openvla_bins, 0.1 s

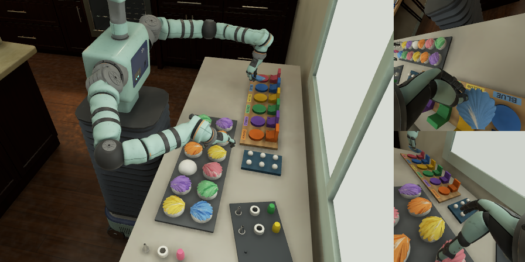R 81 55 1184, -7 47 88, 99 -10 14, 81, tips 13 -14 102, 18 92 102, 3 93 104. L 286 -269 1535, 30 50 81, 65 -73 21, 1, tips 13 -32 104, 18 -46 105, 3 -47 105. Base. Camera 1811, -1 -75 -66

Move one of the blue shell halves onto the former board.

124 138 127 112 130 118 255 128 128 128 128 128 128 128 128 128 134 127 144 138 146 131 0 128 128 128 128 128 128 128 128 128 128 128 128
